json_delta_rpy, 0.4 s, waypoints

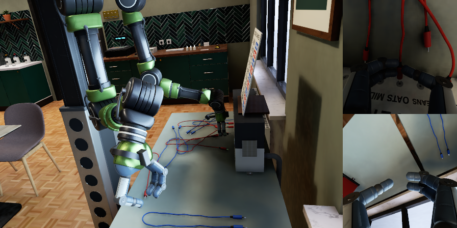R 320 -537 298, 15 -6 -99, 47 88 2, 24, tips 0 -21 129, 12 20 130, -12 20 131. L 464 301 38, 11 -11 -99, 7 99 -10, 4, tips 0 11 126, 12 -10 129, -12 -11 130. Base. Camera 512 -962 679, -24 90 -36, 97 21 -11

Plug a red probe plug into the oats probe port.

{"right": {"position": {"x": 0.0, "y": 0.1, "z": -0.1}, "grip": 0.20, "thumb": {"thumb_x": 0.0, "thumb_y": -0.3, "thumb_z": 0.7}, "index": {"index_x": 0.0, "index_y": 0.3, "index_z": 0.1}, "middle": {"middle_x": 0.0, "middle_y": 0.3, "middle_z": 0.1}}, "left": {"position": {"x": 7.0, "y": -0.6, "z": -4.5}, "rotation": {"roll": 0.0, "pitch": 0.0, "yaw": -0.5}, "grip": 0.00, "thumb": {"thumb_x": 0.0, "thumb_y": -9.5, "thumb_z": -5.4}, "index": {"index_x": 0.0, "index_y": 8.2, "index_z": -4.5}, "middle": {"middle_x": 0.0, "middle_y": 10.7, "middle_z": -5.4}}, "base": {"forward": -0.1, "left": -0.1, "turn_left": 0.0}}
